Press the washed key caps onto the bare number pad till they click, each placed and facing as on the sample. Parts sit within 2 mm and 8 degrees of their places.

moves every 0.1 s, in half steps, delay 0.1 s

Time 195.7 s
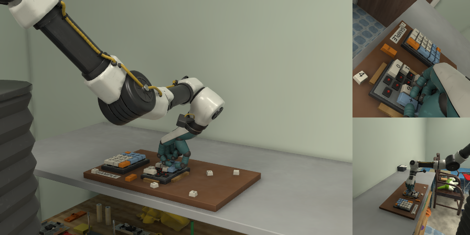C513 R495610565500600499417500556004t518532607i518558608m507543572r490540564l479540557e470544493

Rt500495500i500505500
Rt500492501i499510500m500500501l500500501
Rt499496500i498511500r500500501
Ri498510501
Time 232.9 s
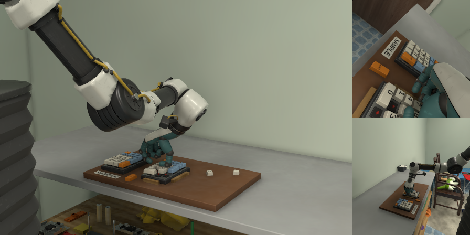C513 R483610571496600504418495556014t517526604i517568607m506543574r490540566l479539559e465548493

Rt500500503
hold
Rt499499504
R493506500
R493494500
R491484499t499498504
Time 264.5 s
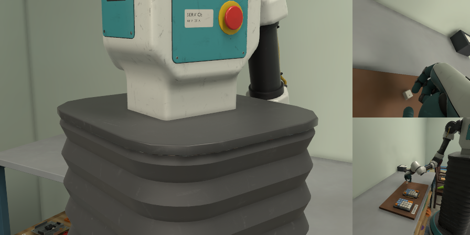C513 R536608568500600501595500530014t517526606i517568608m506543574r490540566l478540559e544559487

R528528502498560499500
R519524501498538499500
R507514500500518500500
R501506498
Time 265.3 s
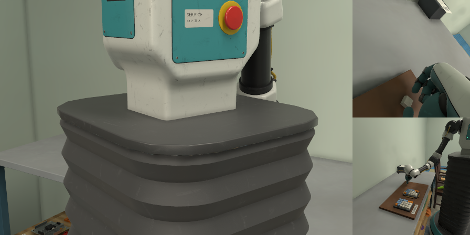C513 R542614569500600500600500493014t517526606i517568608m506543574r490540566l478540559e541557494

R500510497500498500500
Ri501495500
Rt500502500i500495500
Rt500502500i500495500
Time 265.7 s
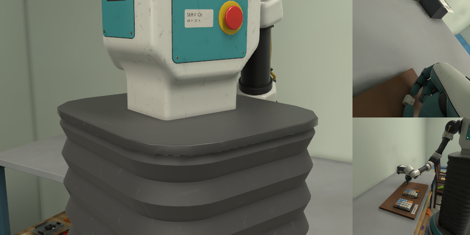C513 R542616569500600500600500494007t517530607i518562608m506543574r490540566l478540559e540557494

Rt500502500i500495500
Rt500503500i501495500
Rt500500499i500499500
Ri500499499r500500499
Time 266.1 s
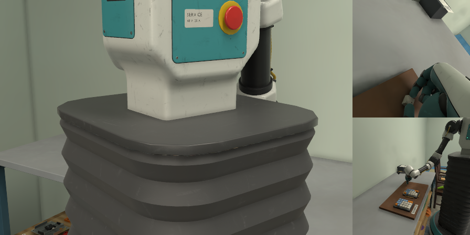C513 R542615569500600500600500494004t517531607i518558609m506543574r490540566l478540559e540557494

Rm500500499l501500499
Rt500502500i500498499r500500498
Rm500500498
Rt500501500l500500499
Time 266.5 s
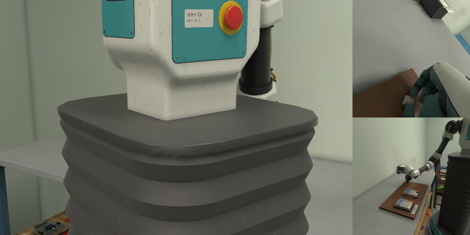C513 R542615569500600500600500494004t517532607i518558609m507543573r490540564l479540558e540557494

hold
hold
R497486498500494500500
R491476496500484500500
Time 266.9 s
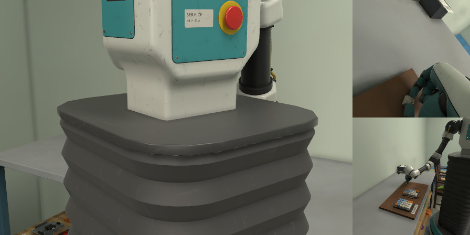C513 R541615569500600500600500495004t517532607i518558609m507543572r490540564l478540558e541557493

R482474495500462500500
R471480492500440500500
R465488490500424500500
R461492490500416500500
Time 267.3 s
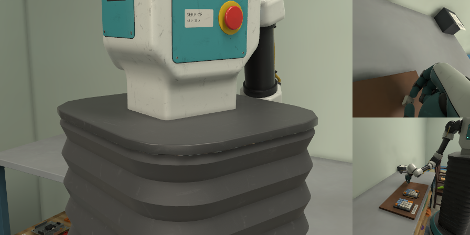C513 R537611568500600500595500530004t517532607i518558609m507543572r490540564l478540558e544560486

R459498489500414500500
R458498490503412500500
R457498492502412501500
R457496492502412501500
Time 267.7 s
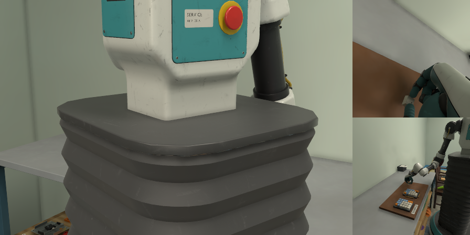C513 R529611566500600500562500579004t517532607i518558609m507543572r490540564l478540558e550561474

R459496493500414500500
R460498491500414500500
R457498492502412501500
R455498491500412503500
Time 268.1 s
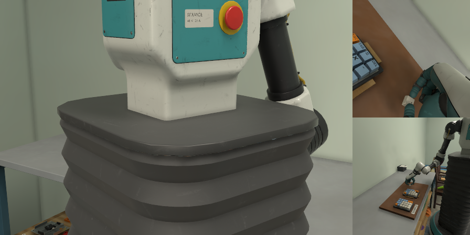C513 R521611565501600500507500600004t517532607i518558609m507543572r490540564l478540558e559559470

R456498494500412503500
R457496492499414502500
R456490494499414502500
R454484492499412502500
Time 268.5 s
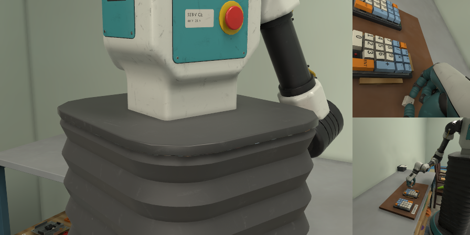C513 R513611563501600500450500587004t517532607i518558608m507543572r490540564l478540558e566555474

R454476492499412502500
R454474490499412502500
R454476490499412502500
R454482490499412502500
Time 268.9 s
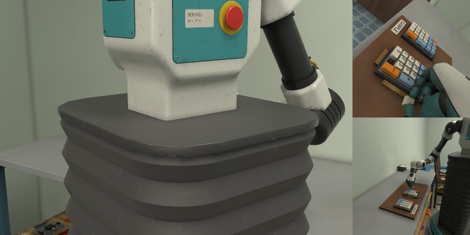C513 R504607561501600501410500544004t517532607i518558608m507543572r490540564l478540558e568551485

R454488490497412500500
R454494490497412500500
R454496490497412500500
R455496488497412500500
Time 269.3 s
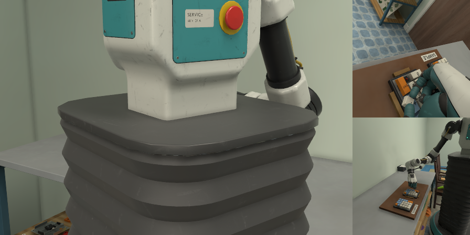C513 R495606560500600501401500485004t517532607i518558608m507543572r490540564l478540558e555553496

R455494488498412499500
R455494488498412499500
R459498489498418499500
R465500488498430499500
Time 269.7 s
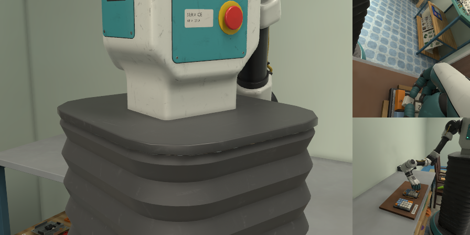C513 R487606558500600501426500433004t517532607i518558608m507543572r490540564l478540558e534553504

R475502490498450499500
R486502492498472499500
R495502497500488500500
hold
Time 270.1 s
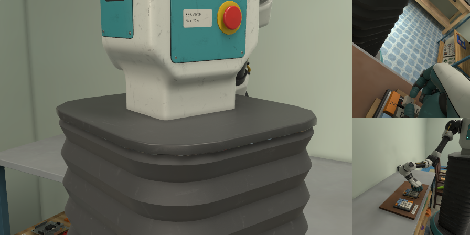C513 R483607557500600500444500417004t517532607i518558608m507543572r490540564l478540558e523551507

hold
R500496497
hold
R501498496
R503500495500502500500
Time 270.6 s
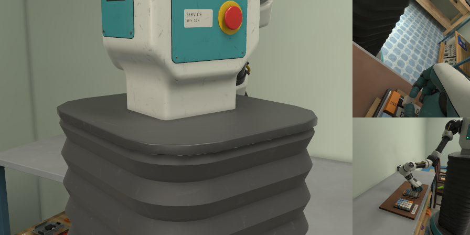C513 R483607556500600500444500417004t517532607i518558608m507543572r490540564l478540558e523551507

R503502495500504500500
R503502495
R501504496
R500506497
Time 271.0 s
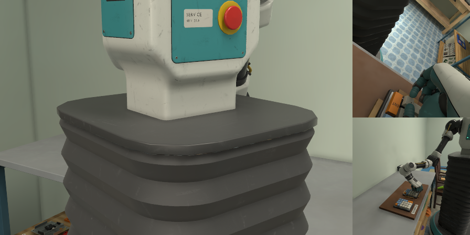C513 R484609556500600500443500418004t517532607i518558608m507543572r490540564l478540558e524552506

R498506499
R498504499
hold
hold
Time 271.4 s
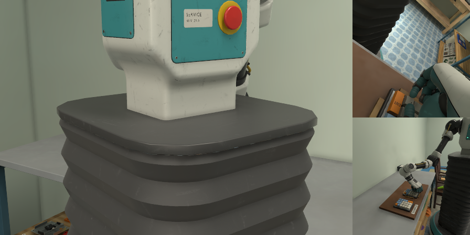C513 R484610556500600500443500418004t517532607i518558608m507543572r490540564l478540558e524552506

hold
hold
hold
Ri500499500
Rt500499500i500501500
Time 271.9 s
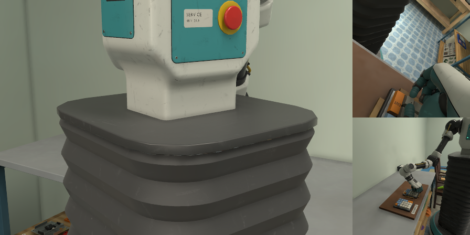C513 R484610556500600500443500418004t517532607i518558608m507543572r490540564l478540558e524552506

Rt500496500i500503500
Rt499494500i499506500
Rt500493501i499509499m500500501r500500501l500500501
Rt500495500m500500502
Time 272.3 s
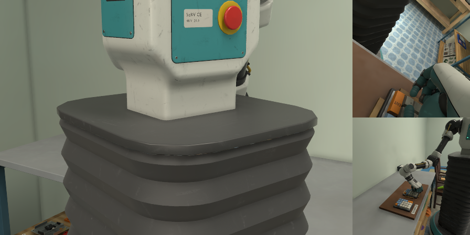C513 R484610556500600500443500418010t517527607i518562609m507543572r490540564l478540558e524552506

Rr500500502
Rl501500501
R501496498t500501500
R500494497t500502500
R500490497t500502500
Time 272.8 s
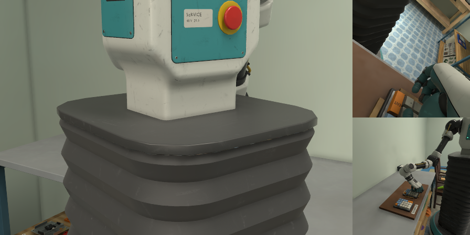C513 R484610556500600500443500418016t517524607i517568608m507543574r490540566l479540559e524552506

R500488497t500502500
hold
hold
hold
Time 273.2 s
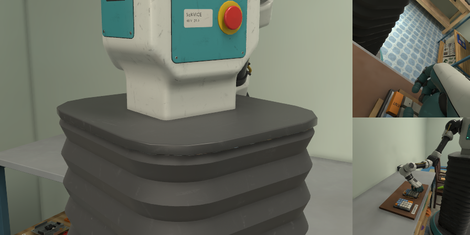C513 R484609556500600500443500418014t517526607i517568608m507543574r490540566l479540559e524552506

R491496489496500502500
R484498481492500504500
R484500481491500506500
R490502486
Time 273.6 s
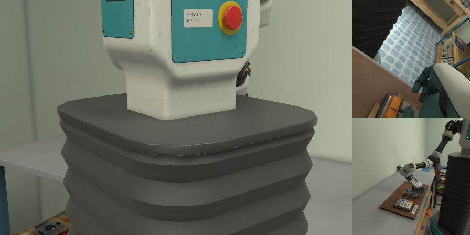C513 R482609554497600496443495418014t517526607i517568608m507543574r490540566l479540559e524552506

R496506492
R499512494
R500516497
R498518496
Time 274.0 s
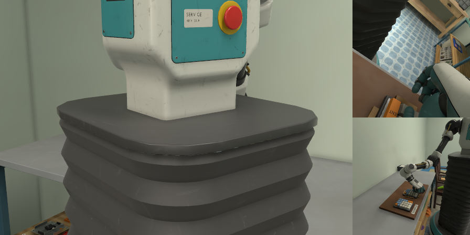C513 R481610553497600496443495418013t517527605i517568608m507543574r490540566l479540559e523552506

R499516494
Rt500498503
hold
Rt500498504
hold
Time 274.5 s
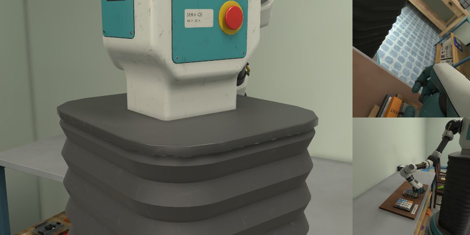C513 R481611554497600497443496418013t517528604i517568608m507543574r490540566l479540559e523552506

R497506493t498483507i498512502
R499492492t496481507
R502482497497502500500t496480506
R509476508497508500500t497484502
R518472523499520502500
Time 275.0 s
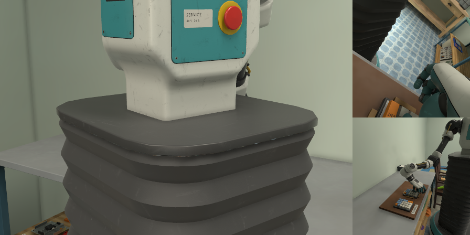C513 R481608553497600496442495419035t514511610i515579610m507543574r490540566l479540559e525552506

R533470540500536500500t501502498
R548470553501550498500t502507498
R558468564502560497500t502508499
R561468569502564497500
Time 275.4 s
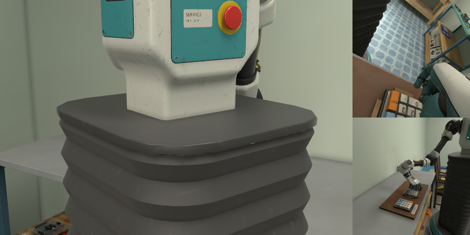C513 R489603562497600497423495436035t515511609i515580610m507543574r490540566l479540559e538549509

R560468571501564498500
R560468571501564498500
R560468571502564497500
R558470567502562497500
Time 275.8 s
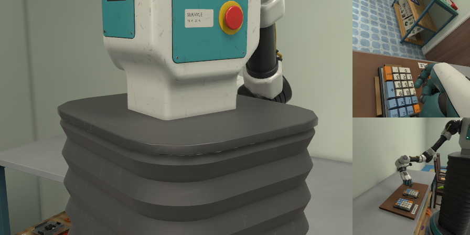C513 R501597577498600498403498476032t516514609i515580610m507543574r490540566l479540559e553544512

R554476559502556497500
R543480547501544498500
R527484531501530498500
R512490514501516498500
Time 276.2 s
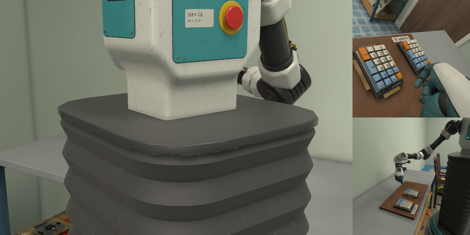C513 R511593588499600499401499511032t516514609i515580610m507543574r490540566l479540559e560539513

R502494504
hold
hold
hold
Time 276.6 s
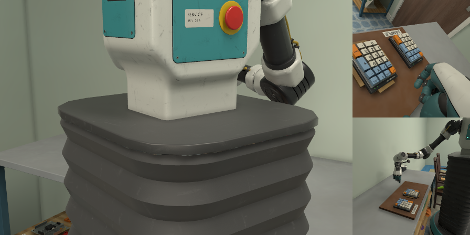C513 R512593589500600500401500515032t516514609i515580610m507543574r490540566l479540559e561539513

hold
hold
hold
hold
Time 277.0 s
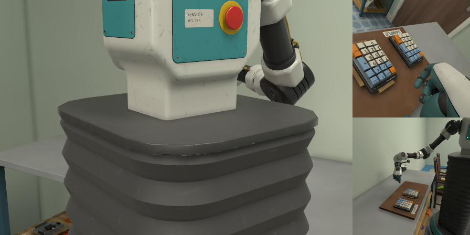C513 R512593589500600500401500515032t516514609i515580610m507543574r490540566l479540559e561539513

hold
hold
hold
